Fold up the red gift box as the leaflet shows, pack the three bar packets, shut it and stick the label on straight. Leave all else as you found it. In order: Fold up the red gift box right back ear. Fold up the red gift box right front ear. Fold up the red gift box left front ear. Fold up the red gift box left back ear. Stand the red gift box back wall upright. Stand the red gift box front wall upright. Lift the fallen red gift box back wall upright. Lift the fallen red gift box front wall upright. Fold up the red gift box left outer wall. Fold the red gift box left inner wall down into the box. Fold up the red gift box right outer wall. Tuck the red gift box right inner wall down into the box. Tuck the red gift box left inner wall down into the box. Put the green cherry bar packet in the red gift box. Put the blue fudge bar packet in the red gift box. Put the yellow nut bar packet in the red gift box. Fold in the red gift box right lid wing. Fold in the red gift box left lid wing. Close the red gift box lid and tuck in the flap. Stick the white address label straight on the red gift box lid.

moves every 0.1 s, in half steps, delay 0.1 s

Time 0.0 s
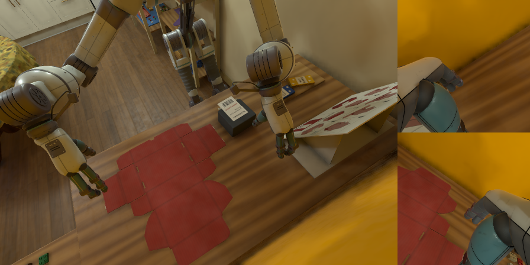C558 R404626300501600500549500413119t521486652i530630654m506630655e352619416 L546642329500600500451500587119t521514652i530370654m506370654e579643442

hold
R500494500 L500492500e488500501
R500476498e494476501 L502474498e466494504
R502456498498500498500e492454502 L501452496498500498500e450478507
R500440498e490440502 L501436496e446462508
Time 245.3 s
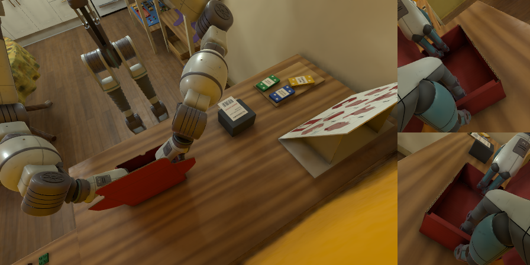C558 R415658294494600497589507546005t522541653i530567654m506567654e309612347 L462660317513599506588485546003t520453651i529430652m506429652e504593430

Rt500499500m500501500
Ri500501500
Rt500500499i500501500m500501500
Rt500500499i500502500m500502500
Rt500496500i500505500m500505500
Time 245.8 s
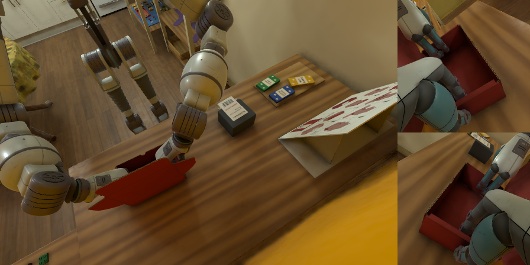C558 R416658294494600497589507545009t522538653i530568654m506568655e309612347 L462660317513599506588485546003t520453651i529430652m506429652e504593430

Rt500493500i500511500m500512500
Rt500490500i500513500m500514500
Ri500512500m500512500
Rt500497500
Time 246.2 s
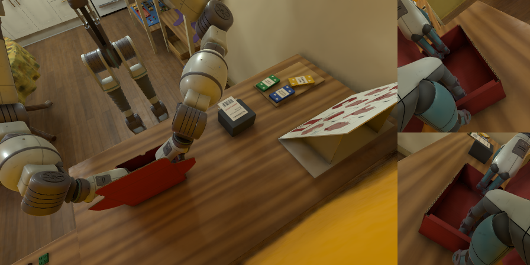C558 R416658294494600497589507545030t522530653i530581654m506581654e309612346 L462660317513599506588485546003t520453651i529430652m506429652e504593430

Rt500501500
R498490498t500502500
R491472498502502498500
R487450499503502495500
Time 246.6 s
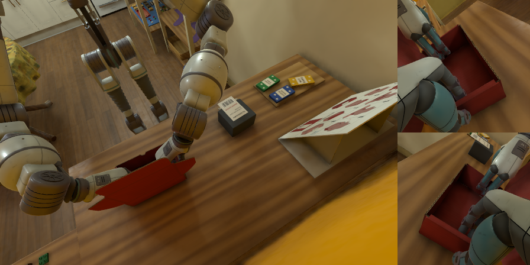C558 R415657295494600497589507545035t522530653i530585654m506585654e309612346 L462660317513599506588485546003t520453651i529430652m506429652e504593430

R489434498504502491500
R491434504507502486500
R485448514512500479500
R481464525513500477500
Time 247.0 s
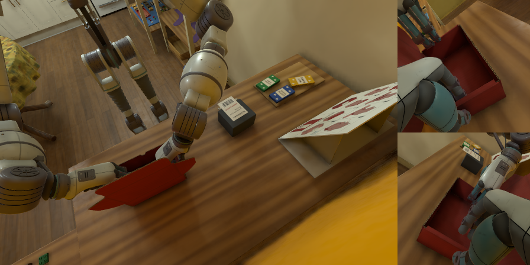C558 R413644295502600500590499544035t522530653i530585654m506585654e305610346 L462660317513599506588486546003t520453651i529430652m506429652e504593431

R480468529513500477500
R497474531510496481500t499503500i500498500m500497500
R524486534507488492500t499505500i499496500m500495500
R556496551502482500500m500495500
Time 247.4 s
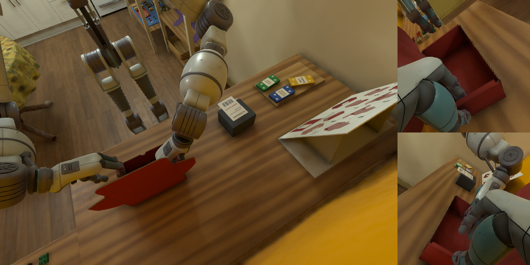C558 R411637302516598508587482545032t521532653i530584654m506584654e298613351 L462660317514599506588485546003t520453651i529430652m506429652e504593430

R580498574499482504500t500504500i500496500m500495500e558516501
R596500589499492504500t500504500i500496500m500495500
R609496586499508504500m500495500
R615498573498520502500t500504500i500496500m500495500
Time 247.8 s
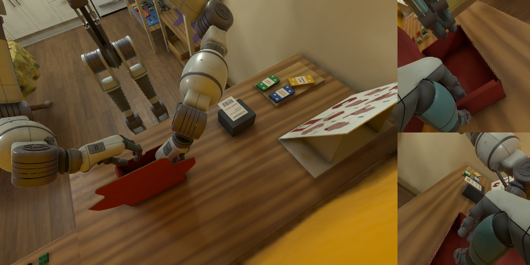C558 R427636317513599508584485552021t521537653i530579654m506577655e308616352 L462660317513599506588485546003t520453651i529430652m506429652e504593430

R616504560498526502500t500504500i500496500m500495500
R600516545500524500500t500504500i500496500m500495500
R575534532500516500500t500504500i500496500m500495500
R543538517t500504500i500496500m500495500
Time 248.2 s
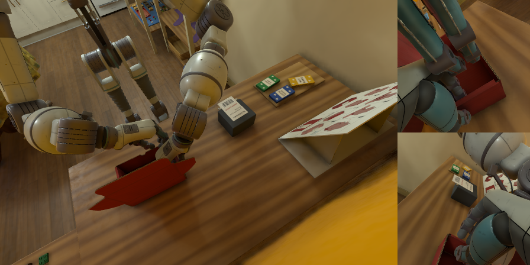C558 R448637329512599506591487539011t521541653i530575654m506571655e321621356 L462660317513599506588485546003t520453651i529430652m506429652e504593430

R518524506t500504500i500496500m500495500e514512515
R505508497t500504500i500496500m500496500
Rt500504500i500496500
Rt500504500i500495500
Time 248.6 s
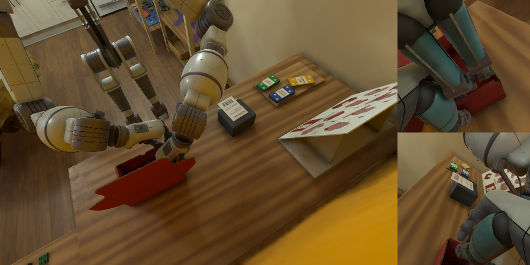C558 R452641331512599505592487537001t522546653i530570654m506565655e325623359 L462660317514599506588485546003t520453651i529430652m506429652e504593430

Rt500504500i500495500
Rt500503499i500498499m500498499
Rt501515495i500491496m500495497
Rt503527488i499483492m501491495
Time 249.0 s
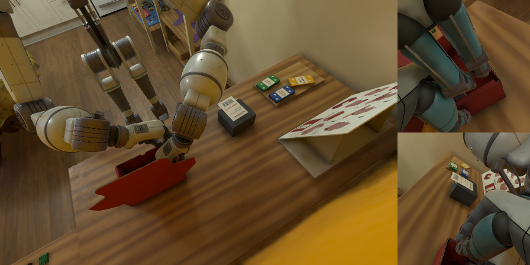C558 R452641331513599505592486537000t522550653i530566654m506564654e325623359 L462660317513599506588485546003t520453651i529430652m506429652e504593430

Rt502521492i499486495m500494497
R501504496t502512496i500491497m500498499
Rt501503499i501496499m500500501
Rt500498500i501500500m500502502
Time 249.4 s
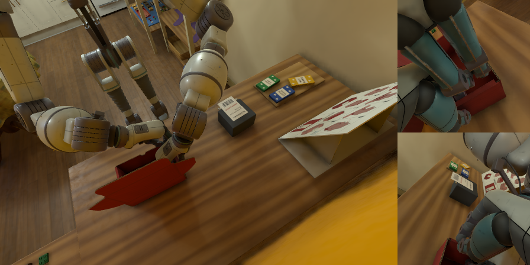C558 R452641331513599505592486537000t521553652i530565654m506561653e325623359 L462660317513599506588485546003t520453651i529430652m506429652e504593430

Rm500502501
hold
R503504497
R508512498
R514520497t502514495i499491496m500496498
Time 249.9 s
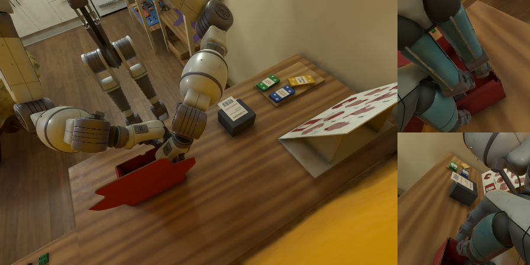C558 R452641331513599505592486537000t521550652i531566655m506563654e325623359 L462660317514599506588485546003t520453651i529430652m506429652e504593430

R510524498t504527488i499482492m501491495
R505524497t504530485i499480490m501490494
R502524498t503522490i498486493m501493496
R502524498t503514494i500490496m500496499
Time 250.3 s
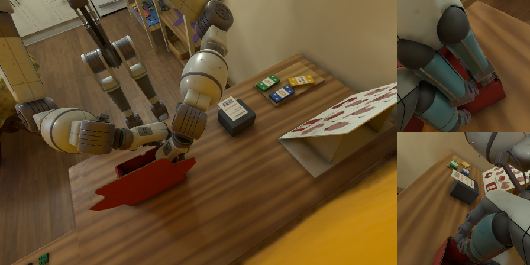C558 R454645331513599505592486537000t520554651i530564654m506561653e326624360 L462660317513599506588485546003t520453651i529430652m506429652e504593430

R499528496t503507497i505494498m499497500
R498536498t501498500i501499500m499499501
R496544499t500495501i501502501m499501501
R494550499t500496500
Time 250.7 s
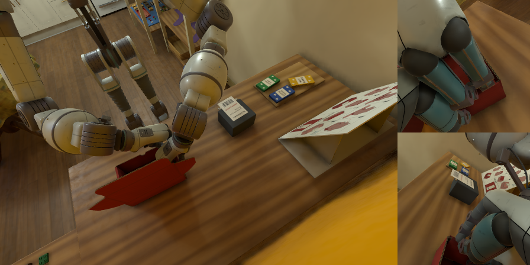C558 R455646330514599505591485537000t520553651i531565654m505561654e327624360 L462660317513599506588485546003t520453651i529430652m506429652e504593430

R494552499
hold
Ri500501500m500502501
Ri499500500
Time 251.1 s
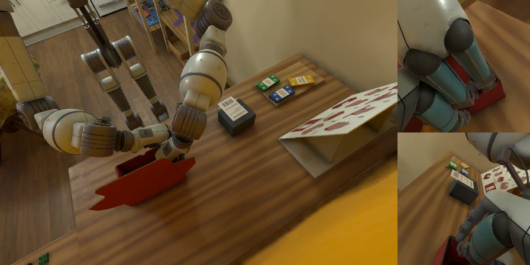C558 R455647331515599506591484537000t521549651i531566654m505559652e326624361 L462660318513599506588485546003t520453651i528430652m506429652e504593430

hold
Ri500499500
Rt499501500
Lt505474489i501514495m500506498
Lt504481493i501510497m500504499
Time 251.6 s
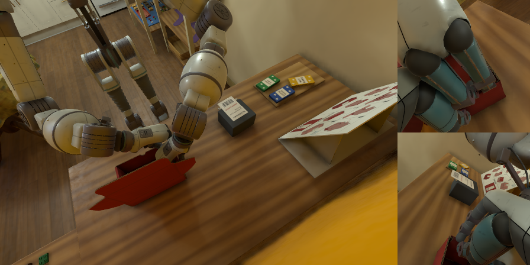C558 R455647331515599506591483537000t521549651i530567654m506559652e326624361 L462660318513599506588485546003t520453651i528430652m506429652e504593430

Ri500498500 Lt503485495i501507498m500503500
Lt503488496i500505499m501502500
Lt503490497i500504499m501501500
Lt503491498i500503499
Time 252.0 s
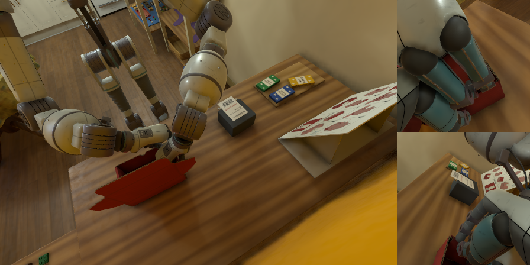C558 R455647331515599507591483537000t521549651i530566654m506559652e326624361 L462661318514599507588485546005t520453651i530429653m506428653e504593430

Lt503493498m500501500
Li500503499
Lt502494499
R495542497t499501500 Li500502500m500501500
R495520497m500503502 Lt502495499
R495496497i499498500 Lt502494498i500503499
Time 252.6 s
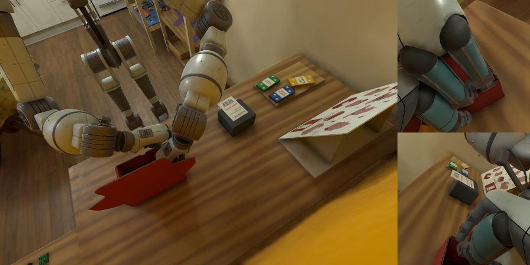C558 R454647331515599507591484537000t521549651i530567654m506559652e326624360 L462661318514599507588485545006t520454652i530428653m506427653e504593430

R493490495 Lt501494498i500504499m500502499
R490490494
R491504498m500502500
R496518501t499501500
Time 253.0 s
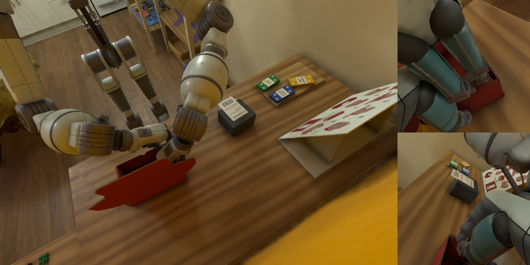C558 R453645330513599505592486538000t521550651i529566654m506562654e326624359 L463662317514599507588484545006t521454652i530428654m506427654e504594430

R498528502
R498532502t500507498i500495498m500498499 Lt500496499i500503499m500502500
R498534502t500508498i500494498 Lt500495499
R498534502t500505499i500496499 Lt500494498
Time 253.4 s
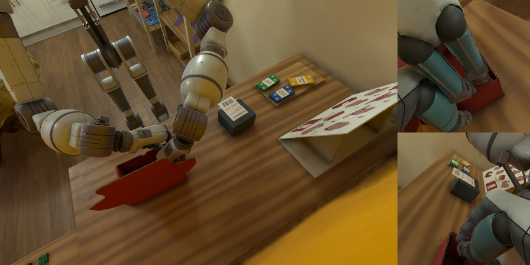C558 R453647330513599505592486538000t520550651i529565654m506563654e325624360 L463662317514599507588485545006t521454652i530428654m506427654e504593430

R498534502t500500501i500499500m500501501
R498536502i500500499m500502501 Lm500502499
R498536502t500501500
hold
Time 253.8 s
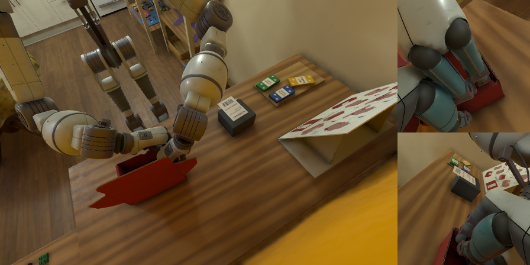C558 R453649329515599504591485538000t520550652i530565654m506561653e324624361 L463662318514599507588484545007t520455652i530428653m506427654e504593430

hold
hold
hold
hold
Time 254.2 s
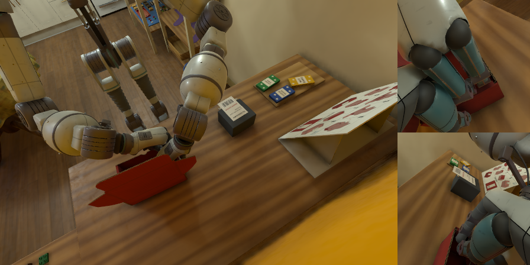C558 R453650329516599504591484538000t520550652i530565653m506561652e324624361 L463662318514599507588484545007t519455652i530428653m506427654e504594430

Ri500499500
hold
hold
R496516501
R494502499
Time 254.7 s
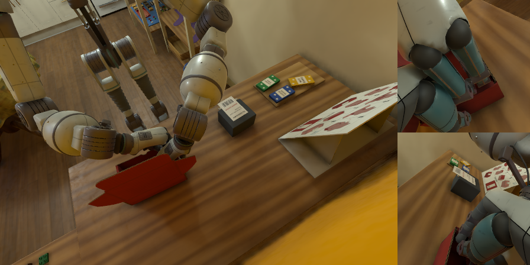C558 R453650329516599504591484538000t520550652i530565654m506561652e324625361 L463662318514599507588484545007t519455652i530428653m506427654e504594430

R494484499e507496494 L498500500
R498464500i500499500 L498498502t502495499
R500446500 Lt500498500i500501500m500501500
R500446500 L499502504t499500500i500499500m500499500
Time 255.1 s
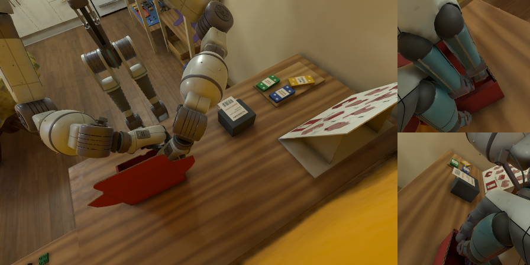C558 R452645329513599505592486538000t520550652i530565654m506563654e324624360 L463661318514599507588485545007t520455652i530428653m506427654e504594430

R500468500 Lt500501500
R500490500 Li500499500
Lt500501500i500499500m500499500
Rt500502500 Lt500503500i500497500m500497500
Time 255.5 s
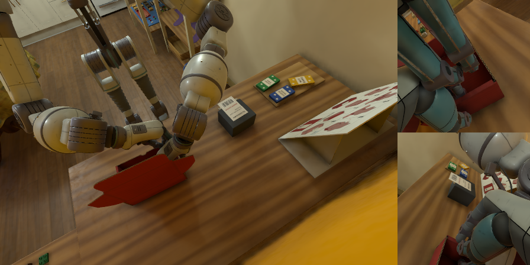C558 R452639329513599505592486537000t520550652i530565654m506563654e325622357 L463662318514599507588485545010t520456652i530427654m506426654e504593431

Lt500509500i500493500m500493500
Lt501515500i500489501m500490500
Lt502516500i500490501m500491500
R499504504 L498508502t502513500
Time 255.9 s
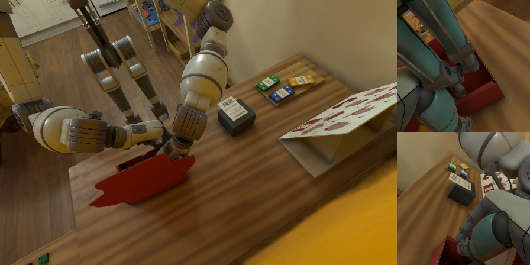C558 R452639329513599505592486537000t520551653i530565654m506563654e325622357 L463662318514599507588485545030t520468653i530418654m506417654e504593431

L498508502
R499506504 Lt501500500
Lt500495501
Rt500502500 Lt500494501
